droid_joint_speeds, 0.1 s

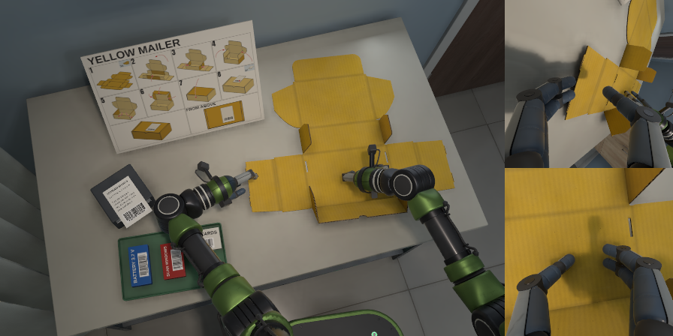R joints -17 3 86 30 -58 90, 563 -60 823, 43 -11 -90, -6 -99 9, 40, tips 0 -29 145, 12 28 147, -12 28 146. L joints 29 16 58 82 -94 68, 569 259 855, 33 -61 -72, 21 -69 69, 39, tips 0 29 145, 12 -27 146, -12 -28 147. Torso joints 705. Base. Camera 158 316 2144, 33 -6 -94, -14 -99 1

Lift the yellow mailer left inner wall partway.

[0.00, 0.00, 0.00, 0.00, 0.00, 0.00, 0.57, 0.000, 0.000, 0.000, 0.000, 0.000, 0.000, 0.000, 0.000, 0.000, 0.00, 0.00, 0.00, 0.00, 0.00, 0.00, 0.68, 0.000, 0.000, 0.000, 0.000, 0.000, 0.000, 0.000, 0.000, 0.000, 0.000, 0.000, 0.001, 0.01]
